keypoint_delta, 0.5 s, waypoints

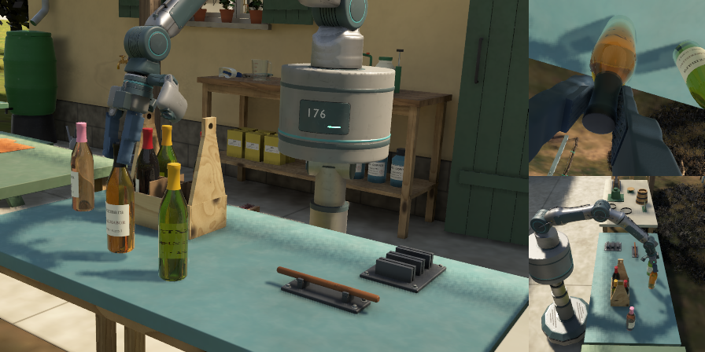R -288 287 1312, -17 95 -25, 82 0 -57, 24. Base. Camera 514, 1 23 97, 100 -4 0

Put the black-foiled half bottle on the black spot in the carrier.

R518418563536501471500501509 B500500500
